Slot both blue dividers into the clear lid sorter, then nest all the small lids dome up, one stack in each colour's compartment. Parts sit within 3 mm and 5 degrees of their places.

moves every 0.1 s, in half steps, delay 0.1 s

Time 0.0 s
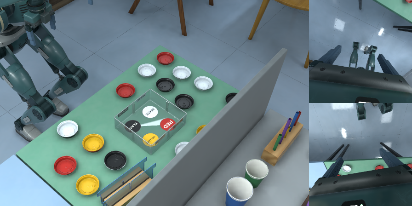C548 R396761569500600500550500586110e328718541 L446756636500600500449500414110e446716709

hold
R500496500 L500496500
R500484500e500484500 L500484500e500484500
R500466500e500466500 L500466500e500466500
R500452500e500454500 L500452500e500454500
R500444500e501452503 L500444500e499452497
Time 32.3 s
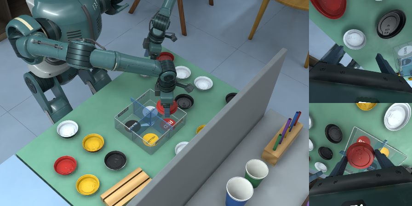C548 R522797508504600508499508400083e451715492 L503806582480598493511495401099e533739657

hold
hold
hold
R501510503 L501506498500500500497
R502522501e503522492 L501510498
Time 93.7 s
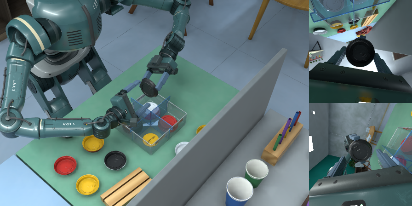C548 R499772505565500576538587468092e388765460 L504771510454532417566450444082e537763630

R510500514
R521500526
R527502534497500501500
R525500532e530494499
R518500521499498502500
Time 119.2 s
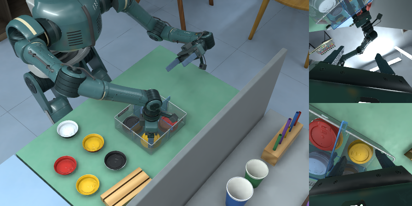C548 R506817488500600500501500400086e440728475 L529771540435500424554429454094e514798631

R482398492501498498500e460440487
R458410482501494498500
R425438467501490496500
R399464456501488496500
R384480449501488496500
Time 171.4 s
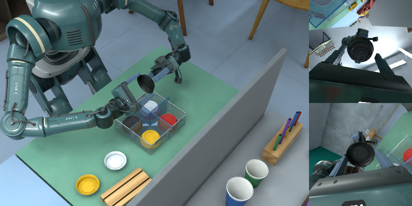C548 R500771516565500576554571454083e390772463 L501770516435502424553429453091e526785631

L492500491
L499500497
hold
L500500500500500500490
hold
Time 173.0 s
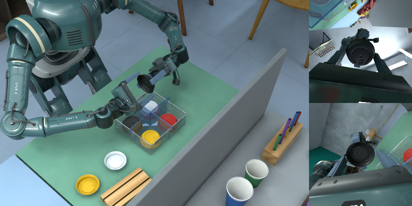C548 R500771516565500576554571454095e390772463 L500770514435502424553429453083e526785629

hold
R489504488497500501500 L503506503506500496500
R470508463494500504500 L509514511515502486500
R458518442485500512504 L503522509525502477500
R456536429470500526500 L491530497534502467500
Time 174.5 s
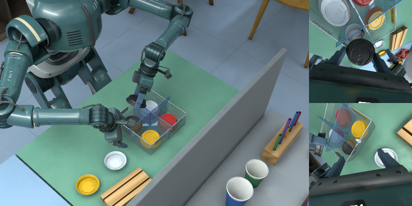C548 R480799476529589534513532406099e388745456 L492790507473591470507470405083e536751595

R469542435453500539500e546474501 L483526488540502463500
R471538440456500536500 L485522489537502466500
R480526458468500527500 L490516492527502475500
R490512480 L495508496513500487500
hold
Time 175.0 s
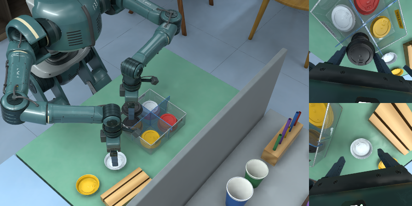C548 R473808462500600500507500400099e399740456 L488796504500600500501500400083e524742571

R500500500
R502500501500498500500
hold
hold
R499506502500500500497 L500508500
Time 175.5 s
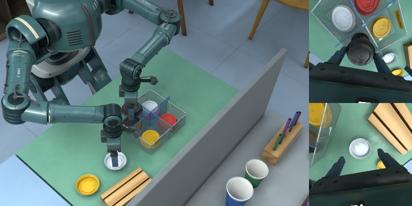C548 R473808462500600500508500400099e400740456 L488796504501600500501500400083e523741571

R499512502 L500520500
R499516502 L500538500
R500520500 L500554500
R500532500 L498566499
R500544500 L500568500
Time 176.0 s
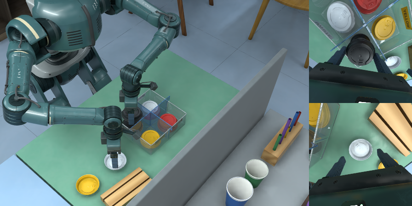C548 R473812462500600500508500400096e400741456 L488805504501600500501500400083e523745571

R498546499 L500560500
R500538500 L500548500
R500524500 L498530499
L500516500
R500502500
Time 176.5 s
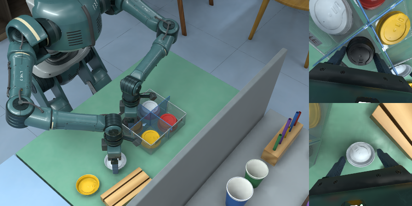C548 R473821462500600500508500400096e401746457 L488817504501600500501500400083e522752570

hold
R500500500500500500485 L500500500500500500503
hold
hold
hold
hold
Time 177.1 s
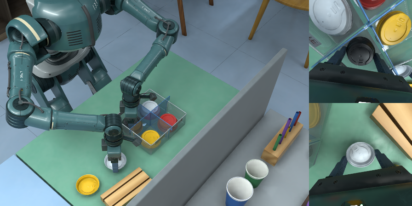C548 R473821462500600500508500400083e401746457 L488818504501600500501500400083e521753570

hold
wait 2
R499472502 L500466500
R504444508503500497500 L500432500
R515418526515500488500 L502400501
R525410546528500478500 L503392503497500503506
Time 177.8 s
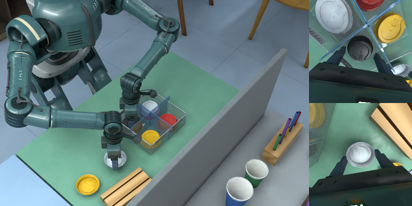C548 R473815462501600501508501400083e400744457 L488811504501600500501500400086e522749570

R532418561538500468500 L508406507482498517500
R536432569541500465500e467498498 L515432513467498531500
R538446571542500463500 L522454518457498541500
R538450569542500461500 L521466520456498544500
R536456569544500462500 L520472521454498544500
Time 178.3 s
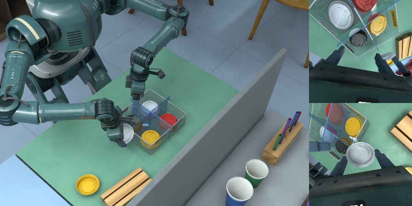C548 R481796478526591531512529405083e392742456 L491790507482596479504480402092e533745585

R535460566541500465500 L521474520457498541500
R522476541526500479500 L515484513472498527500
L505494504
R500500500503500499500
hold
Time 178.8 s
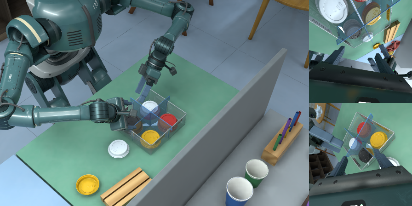C548 R488788490545571553521550416081e388748456 L495785511459578453514454412092e539756607

hold
R500500500 L500500500500500500500
R496508494494500504518 L506496506495500503500
R482530484480500516500 L522490524485500512500
R468550475467500529500 L538484544475498523500
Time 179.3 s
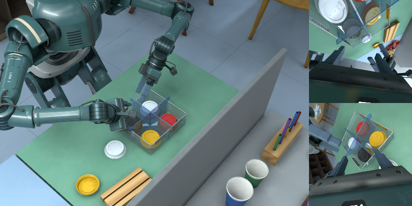C548 R487789489544573552520548415085e388748456 L495784511457576451515453413092e539756608

R462560468459500535500 L553478562466498533500
R458564463456500538500 L563474571460498537500
R454566460453500539500 L566472574458498539500
R456562460456500538500 L566470574457498541500
R459554463459500535500 L568470575457498541500
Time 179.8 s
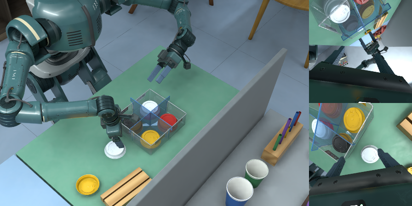C548 R476805480516597519510517402099e394743456 L510777529440540431534434433092e535766638

R468542470467500529500 L565472572460498537500
R482522486482500517500 L556474565465500530500
L541480547473500523500
R500500500 L520490523485500514500
hold
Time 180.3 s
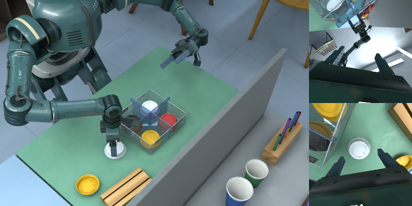C548 R471812476500600500508500400099e400743457 L524771545436501423553429454092e526772654

hold
R500500500
hold
hold
hold
L498500499
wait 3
R503520505500500500497
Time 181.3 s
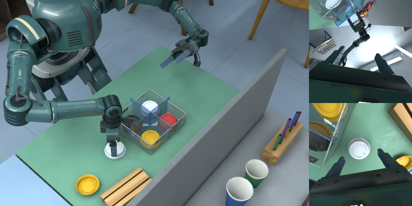C548 R471813476500600500508500400099e400743457 L524771544436500424554429455092e525773654

R503538509
R502544507500500500496
R501536503e506510502
R500522500498500499497e502504501
Re500500500
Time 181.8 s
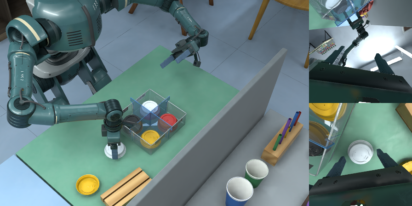C548 R471820477500600500508500400094e402746457 L524771544436500424554429455092e525773654

R499500502500500500497
R500498500
R500500500500500500497
hold
R500500500500500500497
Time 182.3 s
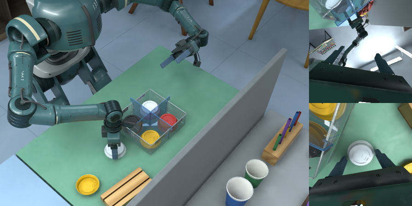C548 R471821477500600500508500400085e402746457 L524771544435500424554429455092e525773654

hold
R500500500500500500497
hold
R500500500500500500497
hold
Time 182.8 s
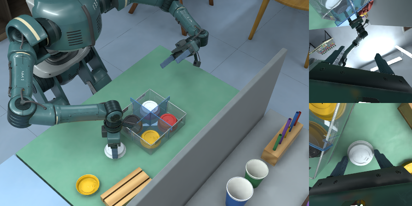C548 R471821477500600500508500400079e402746457 L524771544435500424554429455092e525773654

R500500500500500500497
hold
R500500500500500500497
hold
R498502499
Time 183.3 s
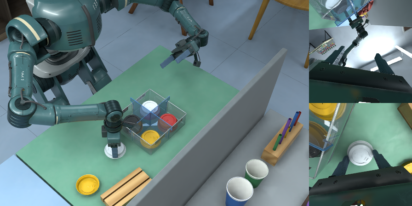C548 R472821477500600500508500400071e402746457 L524771544435500424554429455092e525773654

hold
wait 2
R500502500500500500497
R500500500500500500496
R500500500500500500509
R498502499500500500497
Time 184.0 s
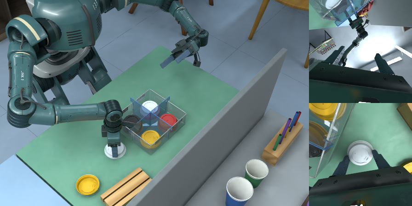C548 R472820477500600500508500400068e402746457 L524771545435500424554429455092e525773654

hold
R500500500
R500502500
R500500500
hold
hold
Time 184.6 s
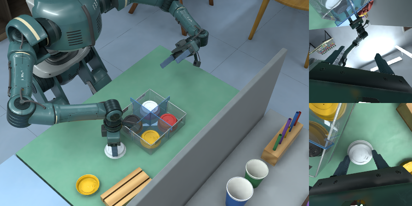C548 R471820477500600500508500400067e402745457 L524771545436500424554429455092e525773654

hold
hold
hold
hold
R500500500500500500508
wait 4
R500502500
hold
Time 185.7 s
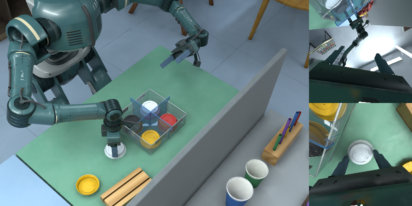C548 R471820477500600500508499400074e402745457 L524771544436500424554429455092e525773654

R501502498
R501502498500500500497
hold
R499500502500500500496
hold
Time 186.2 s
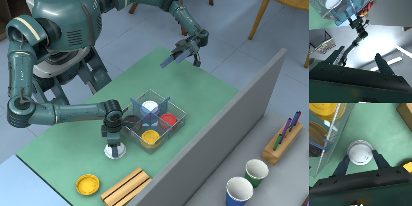C548 R471820477500600500508500400069e402746457 L524771544436500424554429455092e525773654

R500500500500500500497
hold
hold
hold
R500490500
R500476500
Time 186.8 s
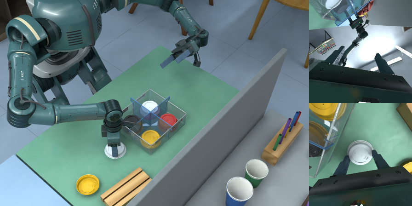C548 R471820477500600500508500400067e402746457 L524771544436500424554429455092e525773654

R501448503
R504420506
R513394519
R525384533500502500500
R533384547
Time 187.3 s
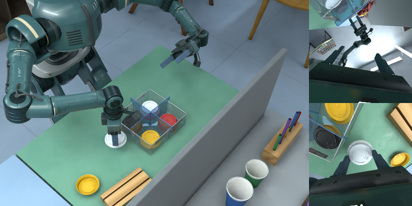C548 R473801479501600499508499400067e401739457 L524771544435500424554429455092e525773654

R538394557502502501500e550448514
R551422576502502501500e572454524
R565456591502504501500
R572498602500504500500
R572526602500504500500
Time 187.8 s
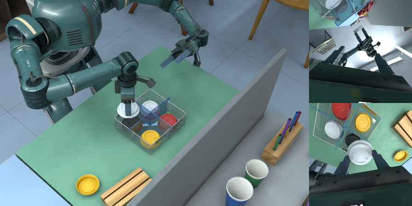C548 R486781498500600500505500400067e417728462 L524771544435500424554429455092e525773654

R570546601500504500500
R567550596500504500500
R557546584
R544534563501502498500
R525520533
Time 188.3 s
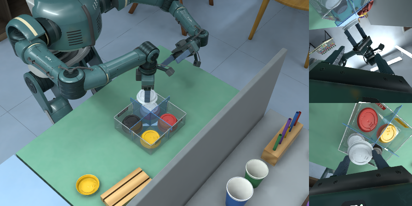C548 R502792522499600500502500400067e442732476 L524771545435500424554429455092e525773654

hold
R502500501
hold
R500500500
R500508500
R500518500
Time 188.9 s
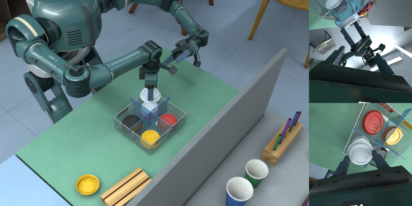C548 R505794525500600500502500400067e445734479 L524771545436500424554429455092e525773654

R500536500
R500550500
R500560500
R500562500
R500554500
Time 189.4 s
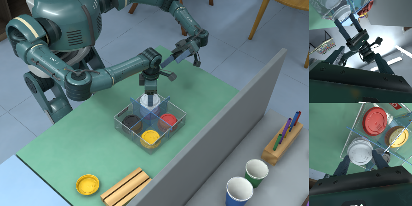C548 R505804525500600500502500400067e446739480 L524771544436500424554429455092e525773654

R500544500
R501528498
R500516500500500500518
R500506500
hold
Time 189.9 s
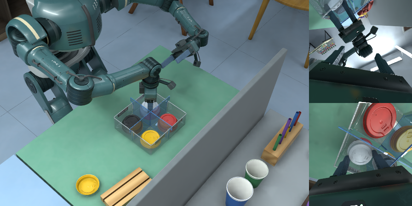C548 R505814525500600500502500400072e446744480 L524771544436500424554429455092e525773654

hold
hold
hold
R500466500
R499432497500500500513
R495406490
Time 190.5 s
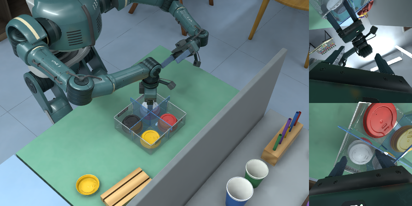C548 R505812525500600500502500400085e446743480 L524771544436500424554429455092e525773654

R483404475
R461428439e451454458
R441460405499498502500
R430480386
R429482384502498501500
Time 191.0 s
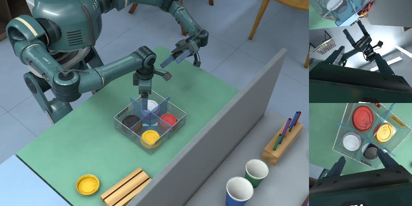C548 R497792513500600500502500400098e436732471 L524771545435499424554429455092e525773654

R428482386500498500500
R428482386500496500500
R430484386
R428488386499498502500
R428498386499498502500e410502485
